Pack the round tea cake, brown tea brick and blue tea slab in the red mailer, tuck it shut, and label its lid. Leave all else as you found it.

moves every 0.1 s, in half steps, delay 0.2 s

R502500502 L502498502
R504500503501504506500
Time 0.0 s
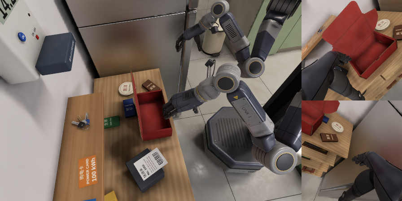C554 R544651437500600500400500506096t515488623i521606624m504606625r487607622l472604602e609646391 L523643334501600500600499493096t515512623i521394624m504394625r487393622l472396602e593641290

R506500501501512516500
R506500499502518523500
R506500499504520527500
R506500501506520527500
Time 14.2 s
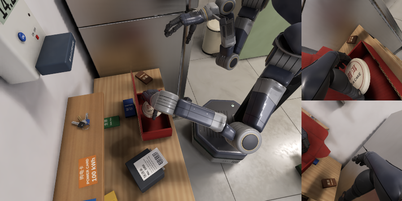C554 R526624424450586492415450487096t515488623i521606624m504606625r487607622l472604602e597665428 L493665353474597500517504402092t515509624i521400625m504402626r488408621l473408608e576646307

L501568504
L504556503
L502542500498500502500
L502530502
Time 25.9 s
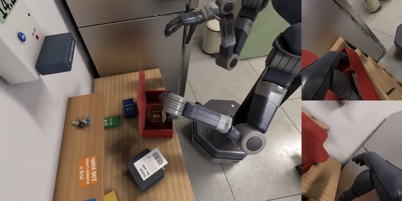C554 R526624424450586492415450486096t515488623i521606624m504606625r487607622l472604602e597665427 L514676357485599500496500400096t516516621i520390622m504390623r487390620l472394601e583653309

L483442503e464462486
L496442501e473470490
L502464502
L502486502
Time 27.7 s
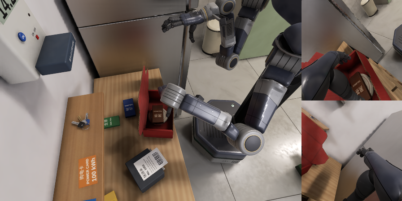C554 R526624424450586492415450486096t515464607i521630608m504631608r487630604l470622587e597665428 L512663357486599500493499400096t516516621i521391622m504390623r487390620l472393600e577646306

L519454493523484498500
L522446491525480498500
L524440490527480498500
L526436488527480496500e528508492
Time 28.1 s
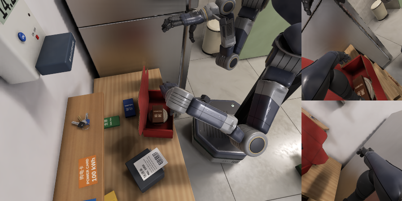C554 R526624424450586492415450486096t515464606i521630607m504631608r487630604l469625584e597665428 L515655356486598513503513401096t516516621i521391622m504390623r487390620l472393600e580648305

L527432484527480496500e528504490
L530428481527480498500e526506492
L536426476527482496500e526506492
Rl500500501 L539426470527484496500e526502492
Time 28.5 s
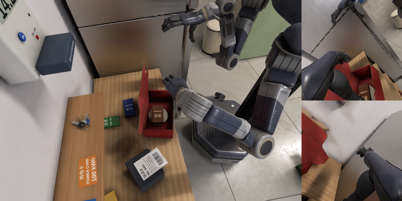C554 R526624424450586492415450486096t515464606i521630607m504631608r487630604l469625583e597665428 L521640353484594530519533408096t516516621i521391622m504390623r487390620l472392600e587650304

L535438469521488497500e524498492
Rl501500500 L531454475515492496500e518496491
L518474487509496497500l500499499
Rl500501499
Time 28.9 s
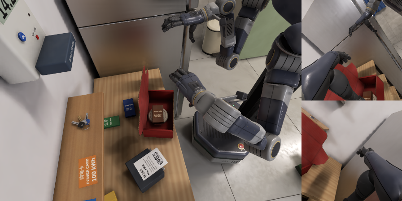C554 R527624424450586492415450486096t515464606i521630607m504631608r487630604l469625584e597665428 L528626347482588545530548418096t516516621i521391622m504390623r487390620l472392600e592650302

hold
Ll499497498
B501501501
B507506506
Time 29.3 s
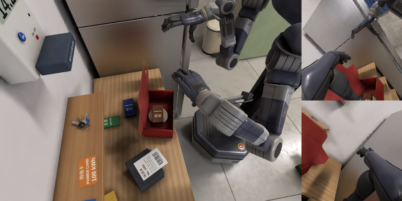C554 R526624424450586492415450486096t515464606i521630607m504631608r487630604l469626583e597665428 L529624346482586547531550419096t516516621i521391622m504390623r487390620l472394601e594650302

B517516515
Ll500499499 B528527525
B535534532
B537536534
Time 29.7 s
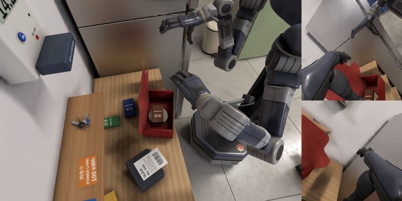C554 R519623414450586489416449483096t515464606i521630607m504631608r487630604l469626583e589665420 L526623337480587545534550420096t516516621i521391622m504390623r487389620l472392600e591650294

Ll499497498 B535534532
B528528526
B518517517
Ll500499499
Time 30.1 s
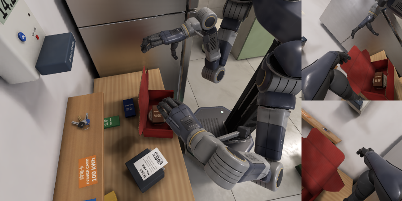C554 R502624390452587486417450475096t515464606i521630607m504631608r487630604l469626583e575665406 L516624313476586544541550424096t516516621i521391622m504390623r487390620l472393600e586650280

hold
hold
Ll499497498
hold
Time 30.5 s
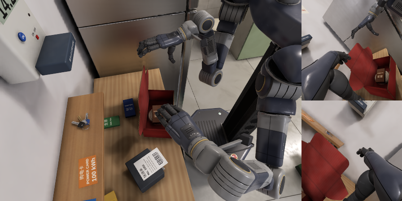C554 R501623386452586484418449474096t515464606i521630607m504631608r487630604l469626583e570665400 L516623310475587543542550425096t516516621i521391622m504390623r487390620l472394601e585650275

hold
Ll500499499
hold
Ll500499499
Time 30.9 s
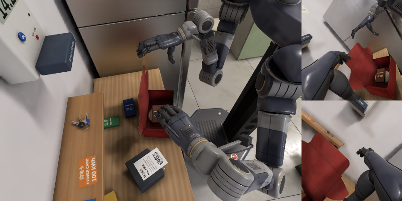C554 R500624385452587485418450474096t515464606i521630607m504631608r487630604l469626583e570665400 L515624309475587544543550425096t516516621i521391622m504390623r487390620l472392600e585650275

Ll499497498
R495504503500498500500r500498503l501498503
R476524510502488502500t500506505i500496502m500497501
R456544519503476505500t500503504i500496504m500496504r500497503l501497504
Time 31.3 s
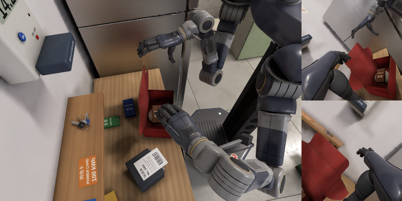C554 R500624386452586484418450473096t515464606i521630607m504631608r487630605l469625583e570665400 L515624309475587544543550425096t516516621i521391622m504390623r487390620l472393600e585650275

R445554527504468503500t500503504i500496504m500495504r500496503l501497504 Ll500499499
R442554531502466500500t500501502i500497503m500496504r500494505l501496505
R444548529502464498500t500502502i500495504m500495504l501496505
R448542522502464498500t500503502i500495504m500496504r500495504l501495505 Ll499497498
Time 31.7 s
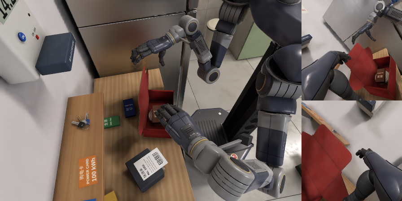C554 R490634389455586478425450457096t515468610i521626611m504626611r487626608l470622588e569669408 L515624309475587543543550425096t516516621i521391622m504390623r487390620l472393600e585650275

R451536512503464496500t500503503i500495504m500496504l501497503
R455534503503464494500t500503502m500497503
R457532491505466495500t500503502r500499501 Ll500498499
R458532483507466493500t500503502
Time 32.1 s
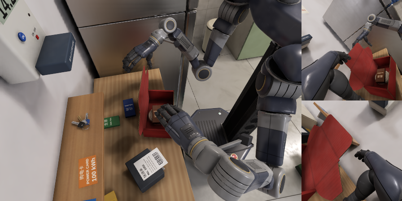C554 R478643393465588469439453437096t515471613i521620615m504621616r488621613l472617593e560667412 L515624309475587544543550425096t516516621i521391622m504390623r487390620l472392600e585650275

R462530475510466491500t500505502i500496502m500497501e446464493
R464530470510466491500t500501500i500499500m500499500 Ll500501501
R467530466511468492500
R469530466511468494500i500502499
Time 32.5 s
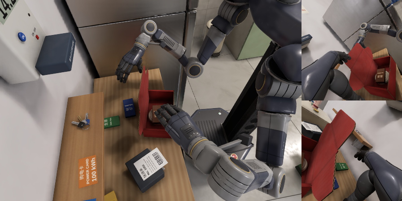C554 R470651388479592466456461420096t515476616i521617617m504619618r488620614l472616593e549661412 L515624309475587544543550425096t516516621i521391622m504390623r487390620l472391599e585650275

R473530467511468494500t500499500
R477532470513468492500
R481534470515468492500
R486536471517470495500
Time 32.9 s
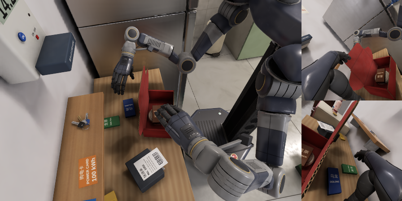C554 R463658380493596472476471407096t515475615i521619616m504619617r488620614l472616593e538652412 L515624309475587544543550425096t516516621i521391622m504390623r487390620l472392600e585650275

R490540474517470497500
R496542477516470499500
R502548478518470499500
R508552479518470501500
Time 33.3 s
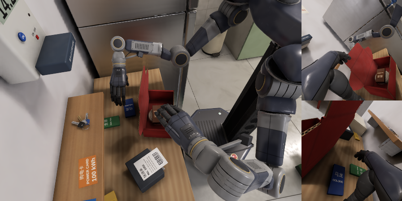C554 R460667374503599484498484401096t515475615i521619616m504619617r488620614l472616593e529642414 L515624309475587544543550425096t516516621i521391622m504390623r487390620l472392600e586650275

R513552484514474502500
R516544488512480502500
R511524494
R506506499502498502500
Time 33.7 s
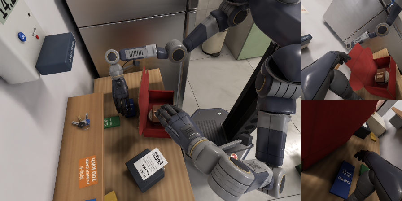C554 R462680370504600499521498402096t515475615i521619616m504619617r488620614l472616593e524634413 L515624309475587544543550425096t516516621i521391622m504390623r487390620l472392600e586650275

hold
hold
hold
R502500502
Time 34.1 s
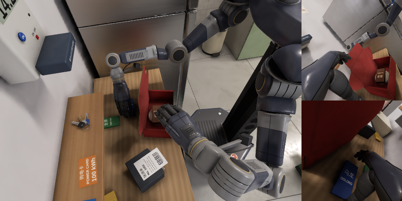C554 R462681370503600500522499403096t515475615i521619616m504619617r488620614l472616593e525634413 L515624309475587544543550425096t516516621i521391622m504390623r487390620l472392600e585650275

R502510502
R500522502
R500528500
R502524502498498500500
R502514502
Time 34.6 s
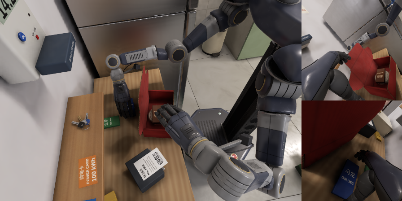C554 R462683370504600500522499402096t515475615i521619616m504619617r488620614l472616593e524634413 L515624309475587544543550425096t516516621i521391622m504390623r487390620l472392600e585650275

R502502502500500500500
hold
Rt500502502i500497503m500496503r500495503l500496504
Rt500511507i500489508m500488508r500487508l500488509
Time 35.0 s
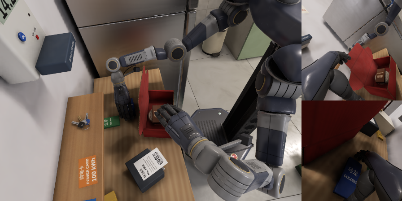C554 R462687370504600500523499403096t515475615i521619616m504619617r488620614l472616593e523633414 L515624309475587544543550425096t516516621i521391622m504390623r487390620l472392600e585650275

Rt500512507i500488508m500488507r500487507
Ri500485507m500487505r500487505l500490507
Rt500509503i500497501m500488501r500488501l500491505
Rt500511504i500496502m500499500r500499501l500497502
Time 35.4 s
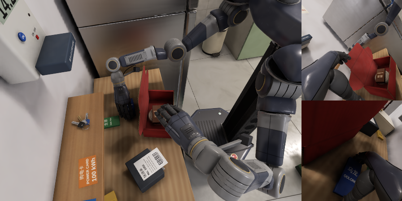C554 R462687370504600500523499403096t515482621i521611622m504610624r488610620l472607601e523633414 L515624309475587544543550425096t516516621i521391622m504390623r487390620l472392600e585650275

Rt499524506i500492502m501500500r500499500
Rt499536507i500486504m500497501r500497501
Rt499536506i500484504m500493501r500496501
Rt499534506m500492501r500495502
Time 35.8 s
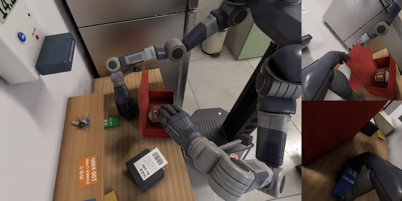C554 R462687370504600500523499403096t516483621i521608623m504607625r487606621l472601604e523633414 L515624309475587544543550425096t516516621i521391622m504390623r487390620l472392600e585650275

Ri500483505r501494502
Rm500491501
Rt498532505r501495501
R504496503
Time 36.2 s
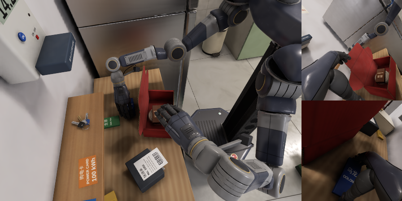C554 R462687370504600500523499403096t516487623i521609623m504607625r488607621l472602604e523633414 L515624309475587544543550425096t516516621i521391622m504390623r487390620l472392600e585650275

R500474512500504500500
R496450526500510500500
R494452550500522502500
R494468570502532502500
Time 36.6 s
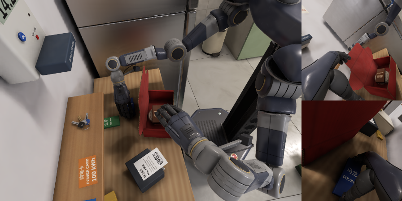C554 R462685371504600500522499402096t515486622i521608623m504607625r488607621l472602604e524633414 L515624309475587544543550425096t516516621i521391622m504390623r487390620l472392600e586650275

R502484575503534505500
R509492570503534505500
R518500564503534505500
R525504559505534507500e546554504
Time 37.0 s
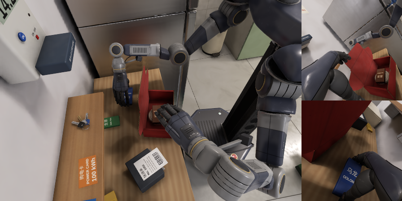C554 R460677384502600501501501400096t514486622i521608623m504607625r488607621l472602604e529644417 L515624309475587544543550425096t516516621i521391622m504390623r487390620l472392600e585650275

R534508554507534507500
R540510551505534507500
R548510551505534507500t501533505i499484504r500494502
R560508553505534507500
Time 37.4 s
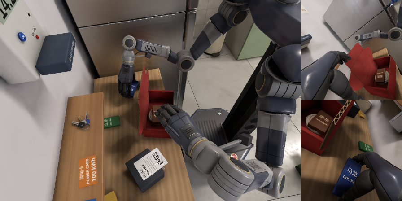C554 R466679398497600505471503404096t514486622i521608623m504607625r488607621l472602604e543660420 L515624309475587544543550425096t516516621i521391622m504390623r487390620l472392600e585650275

R575502551503534509500
R588494547501530508500
R595486538498524510500t499532505i500483505r500495501
R597478528496520510500
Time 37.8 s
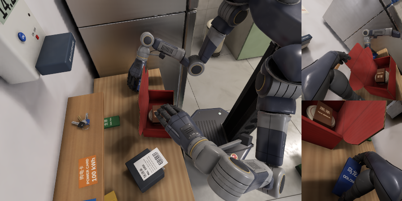C554 R480680410492599508446503416096t516487623i521609623m504607625r487607621l472602604e561671424 L515624309475587544543550425096t516516621i521391622m504390623r487390620l472392600e585650275

R597468514496512510500
R594462497494504509500
R580456469492494509500
R562452443492486509500
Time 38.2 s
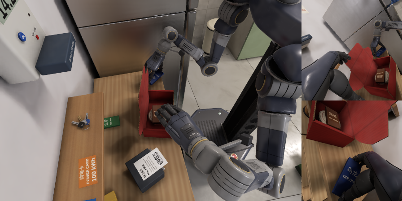C554 R499676415486599507436497423096t516487623i521609623m504607625r487607621l472602604e576676429 L515624309475587544543550425096t516516621i521391622m504390623r487390620l472392600e585650275

R535456423495478507500t498531505m501491501r501494502
R510462413497474504500
R495470406500472502500
R487476405500470500500
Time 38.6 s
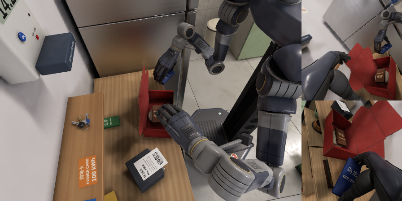C554 R512666403479598501444489418096t516486623i521609623m504607625r487607621l472602604e583677432 L515624309475587544543550425096t516516621i521391622m504390623r487390620l472392600e585650275

R480482403502470498500e444478446
R476488403502470498500e446474444
R476496403505470497500e448470449
R473502406505470493500
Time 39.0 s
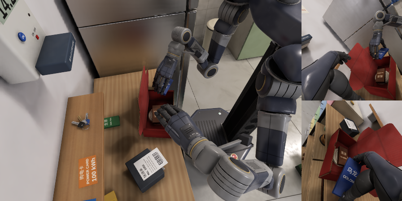C554 R509660379479598497466490406096t515486622i521609623m504607625r488607622l472602604e567672418 L515624309475587543543550425096t516516621i521391622m504390623r487390620l472392600e585650275

R476506415505472493500
R481510432507476493500
R490506464505486497500
R497500491
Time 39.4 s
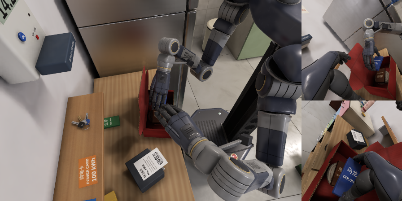C554 R504661360485599498485496401096t515486622i521609623m504607625r488607622l472602604e559666411 L515624309475587543543550425096t516516621i521391622m504390623r487390620l472392600e585650275

hold
hold
hold
hold
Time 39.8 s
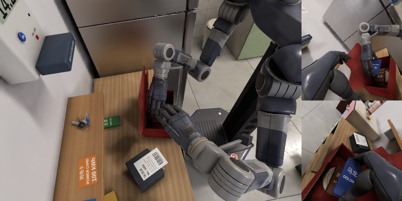C554 R502662355486599500491499400096t515486622i521609623m504607625r488607622l472602604e556664408 L515624309475587543543550425096t516516621i521391622m504390623r487390620l472392600e585650275

R500526502
R500552502
R500554502
R500542502
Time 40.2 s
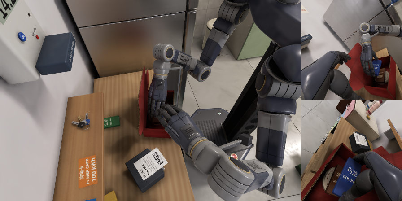C554 R502664355486599499491498400096t515486622i521609623m504607625r488607622l472602604e557665409 L515624309475587544543550425096t516516621i521391622m504390623r487390620l472392600e585650275

R502532502
R502524502t500531505m500490501r500495501
R502520502
R502518502t500523505i499487504m500493501r500496501
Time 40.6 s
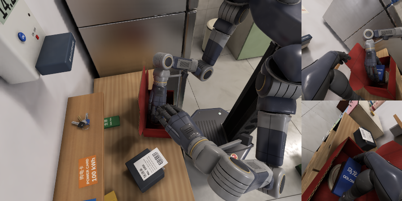C554 R502675355486599499491498400096t515486622i521609623m504607625r488607622l472602604e561668413 L515624309475587544543550425096t516516621i521391622m504390623r487390620l472392600e585650275

R502510502t500508502i500496501m500498500r500499501
R502508502t500499500i500501500m500501500r500501500l500501500
Rt501498499i501502499m500502499r500502499l500502499
Rt501497498i501503498m500504498r500503498l500503498
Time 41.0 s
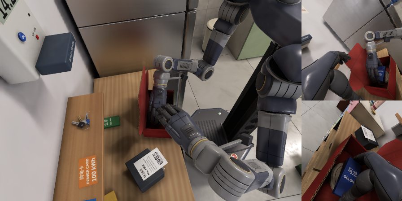C554 R502678355486599499491498400096t514485622i521609623m504607625r488607621l472602604e563669414 L515624309475587543543550425096t516516621i521391622m504390623r487390620l472392600e585650275

Rt501497498i500504498m500505497r500505497l500505497
Rt500495496i500505496m500505496r500506496l501507495
Rt500496498i500503498m500503498
Rt500498499i500501499m500502499
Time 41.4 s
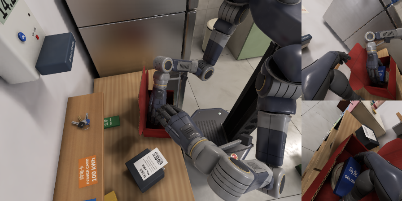C554 R502679355486599500491498400096t515482620i521612621m504611623r487611620l472603603e563669414 L515624309475587544543550425096t516516621i521391622m504390623r487390620l472392600e585650275

Rl499504497
Ri500499500
hold
hold
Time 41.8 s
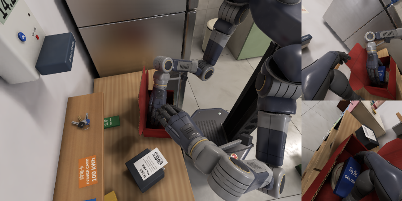C554 R502679355486599499491498400096t515479618i521614619m504615621r487615617l473607601e563669414 L515624309475587544543550425096t516516621i521391622m504390623r487390620l472392600e585650275

R502468502
R506434503498502502500l499504497
R513420508489512502500
R522422516483520505500e510500491
R527426523481526507500l499504497
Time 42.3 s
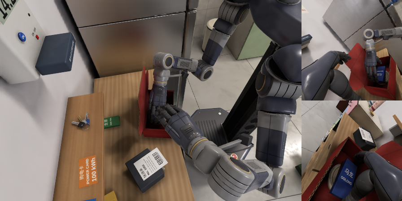C554 R502672356486599499491497400096t515479618i521614619m504615621r487615617l473607600e561668413 L515624309475587544543550425096t516516621i521391622m504390623r487390620l472392600e585650275

R526430525478530509500
R522432526478530509500
R518430527480528509500l499504497
R514430527480530511500
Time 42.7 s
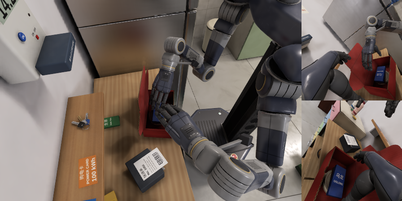C554 R507655359479597487472482406096t515479618i521614619m504615621r487615617l472609599e564669412 L515624309475587544543550425096t516516621i521391622m504390623r487390620l472392600e585650275

R512430528480530511500 L501502506
R505432531482530511500 L503514533494506497500
R497436532484532512500l500501499 L504530563487512494500
R488444537486534510500 L506542584483518493500
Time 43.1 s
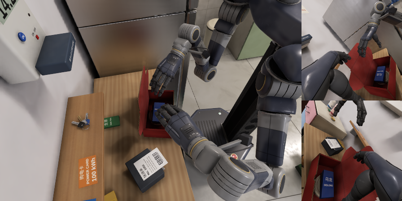C554 R509639365468592478454465419096t515479618i521614619m504615621r487615617l472611597e566669412 L515624309475587544543550425096t516516621i521391622m504390623r487390620l472392600e585650275

R481452541487534508500 L511552593481522493500e480508511
R472466548489534504500 L519558592477524492500
R467476553492536501500e492490487 L526560587477526494500
R466486559492538499500e495494491 L531562584479526494500
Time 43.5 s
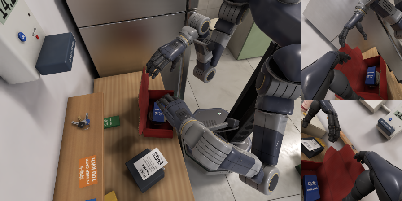C554 R505626374454586478436451440096t515479618i521614619m504615621r487615617l472610598e562667408 L517635328487593533533536413096t516516621i521391622m504390623r487390620l472392600e580652278

R469492564490536498500 L536564579477528494500
R478498573490536496500 L541566574476528496500
R491502580490536496500 L545568572478528496500
R507502578492532497500 L548568567478530498500
